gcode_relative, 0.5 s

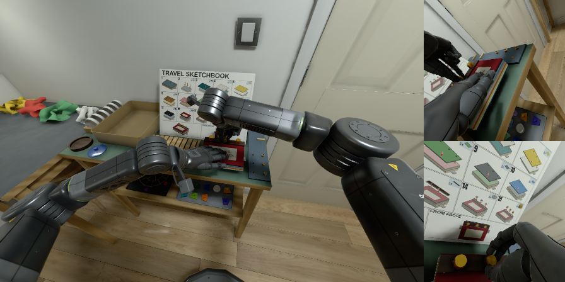R 596 -12 878, 1 5 -100, 82 -58 -2, 13, tips 13 33 125, 24 61 125, 6 60 125, -10 40 59, -22 40 54. L 454 55 831, 9 -8 -99, -67 73 -12, 30, tips 56 -104 75, 27 -143 96, 5 -153 102, -18 -145 98, -40 -123 85. Base. Head 4 33. Camera 171 7 1258, 73 6 -68, 7 -100 -1

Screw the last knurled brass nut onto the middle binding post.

T1 G91 G1 X0.0 Y-0.8 Z0.1 A-1.0 B-1.6 C47.1 S17.6
T1 M100 (thumb) -0.1 -3.9 0.8
T1 M100 (index) 0.1 3.4 0.1
T1 M100 (middle) 0.0 3.1 0.4
T2 G91 G1 X-0.1 Y-0.1 Z0.1 A0.0 B0.0 C0.0 S14.7
